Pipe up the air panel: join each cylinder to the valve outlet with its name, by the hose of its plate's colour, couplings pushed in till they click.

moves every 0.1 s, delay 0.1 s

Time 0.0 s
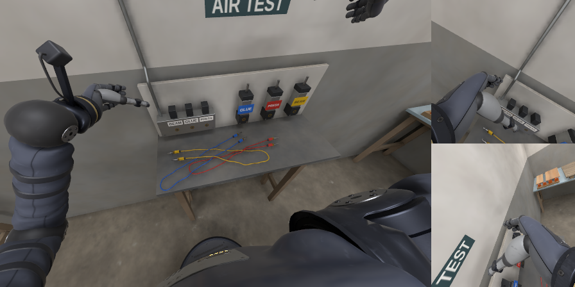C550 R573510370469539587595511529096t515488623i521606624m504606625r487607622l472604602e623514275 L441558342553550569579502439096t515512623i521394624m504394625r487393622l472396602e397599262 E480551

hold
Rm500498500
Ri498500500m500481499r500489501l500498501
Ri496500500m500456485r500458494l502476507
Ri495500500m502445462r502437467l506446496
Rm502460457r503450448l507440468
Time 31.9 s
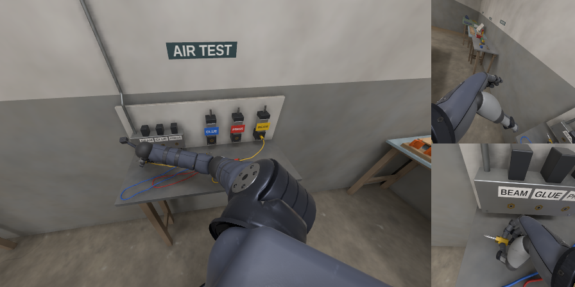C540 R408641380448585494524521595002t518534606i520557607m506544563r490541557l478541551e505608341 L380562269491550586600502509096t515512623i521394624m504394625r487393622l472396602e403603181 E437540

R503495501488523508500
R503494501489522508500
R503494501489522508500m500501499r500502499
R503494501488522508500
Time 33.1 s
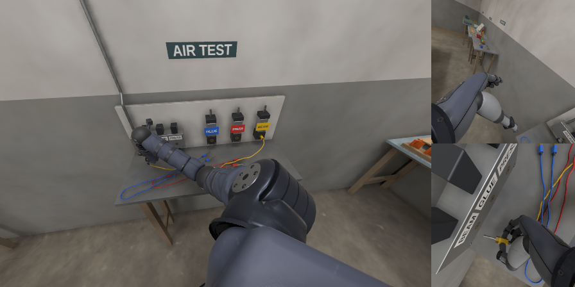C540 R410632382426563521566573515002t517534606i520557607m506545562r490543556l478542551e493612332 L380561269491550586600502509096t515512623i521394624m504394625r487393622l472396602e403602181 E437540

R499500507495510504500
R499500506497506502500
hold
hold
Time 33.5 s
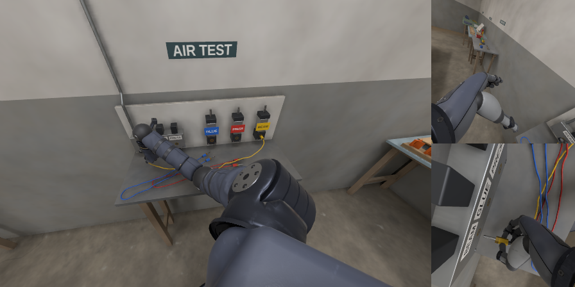C540 R410632384426562526565576505002t517534606i519557608m506545562r490543556l478542551e491611332 L380561269491550586600502509096t515512623i521394624m504394625r487393622l472396602e403602181 E437540

R500500500
hold
R500500501499501500500
R500499503497503500500
R499499504497504500500
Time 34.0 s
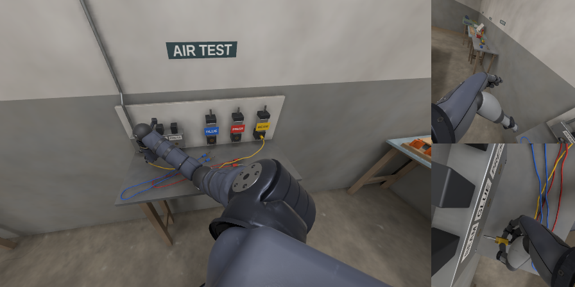C540 R409632385426562526565576502002t517534606i519557608m506545562r490543556l478542551e490610332 L380561269491550586600502509096t515512623i521394624m504394625r487393622l472396602e403602181 E437540

R499499504497504500500
R500500504497504500500
R500500504
R499499505
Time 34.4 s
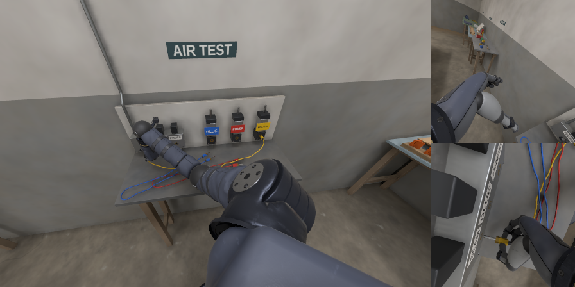C540 R409632387427563527565576496002t517534606i519557608m506545562r490543556l478542551e488609332 L380561269491550586600502509096t515512623i521394624m504394625r487393622l472396602e403602181 E437540

R499499505
R499500504
R500500504
R500500505
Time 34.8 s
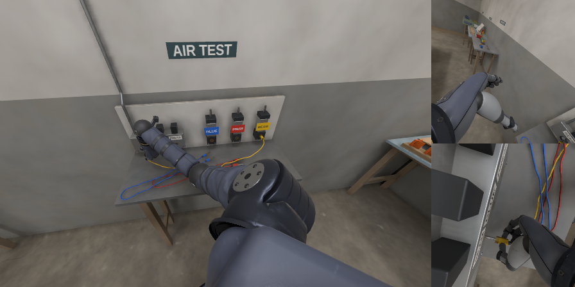C540 R409632389427563527565576496002t517534606i519557608m506545562r490543556l478542551e488608333 L380561269491550586600502509096t515512623i521394624m504394625r487393622l472396602e403602181 E437540

R499500505
R499499504
hold
Rt502513493i502487493
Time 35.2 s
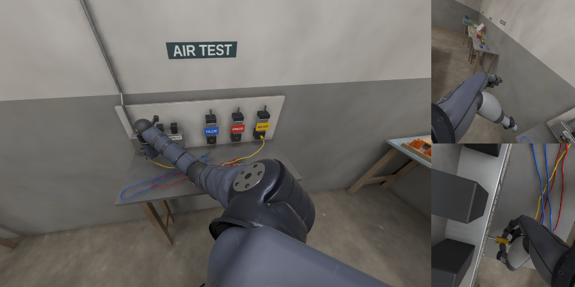C540 R409632391427563527565576496002t517534606i519557608m506545562r490543556l478542551e487607334 L380561269491550586600502509096t515512623i521394624m504394625r487393622l472396602e403602181 E437540

Rt502516491i502485491
Rt503518490i504483490
R500500502t504523485i505479485
R499500504t505525483i505477483
